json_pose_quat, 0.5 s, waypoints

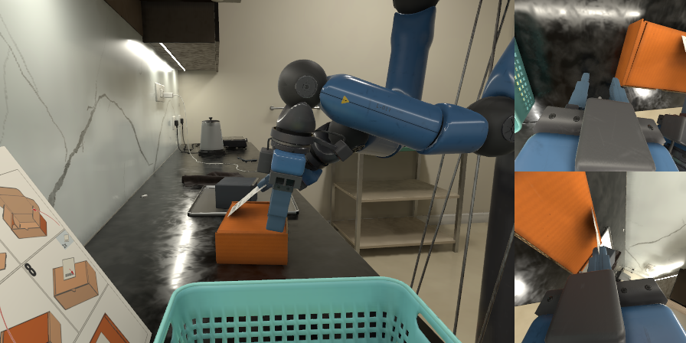R 541 -111 996, 53 -65 -54, 56 -21 80, 0. L 583 75 980, 14 -16 -98, -36 -93 10, 40. Base. Camera 776 614 1167, -28 -94 -18, -96 29 -1
{"right": {"position": [0.541, -0.111, 0.996], "rotation": [0.469, 0.774, 0.415, 0.088], "gripper": 0.000}, "left": {"position": [0.583, 0.075, 0.980], "rotation": [0.067, 0.978, -0.178, 0.083], "gripper": 0.040}, "base": [0.000, 0.000, 0.000]}

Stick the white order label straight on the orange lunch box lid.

{"right": {"position": [0.523, -0.105, 0.956], "rotation": [0.474, 0.771, 0.415, 0.088]}, "left": {"position": [0.582, 0.075, 0.980]}, "base": [0.000, 0.000, 0.001]}
